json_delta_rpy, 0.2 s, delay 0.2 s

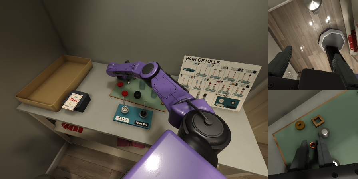R 637 -498 34, 4 -67 -75, -100 -6 0, 22. L 364 434 458, 0 0 -100, 0 -100 0, 94. Base. Head -43 50. Camera 107 -53 683, 47 -45 -76, -69 -73 0

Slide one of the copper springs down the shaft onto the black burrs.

{"right": {"position": {"x": 0.0, "y": -0.2, "z": -0.5}, "grip": 0.09}}
